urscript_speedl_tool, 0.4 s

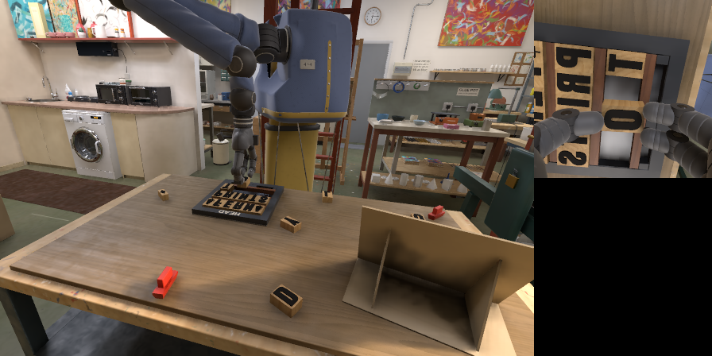R -69 316 802, 1 100 1, 20 -1 98, 39, tips 0 -32 159, 15 30 160, -15 30 160. Base. Camera 1266, 1 36 93, 100 -3 0

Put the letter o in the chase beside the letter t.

speedl(in_tool([0.046, -0.005, 0.008, 0.00, 0.00, 0.11]), a=5)
rq_move(214)
set_thumb([0.000, 0.000, 0.000])
set_index([0.000, 0.000, 0.000])
set_middle([0.000, 0.000, 0.000])
set_base([0.000, 0.000, 0.003])
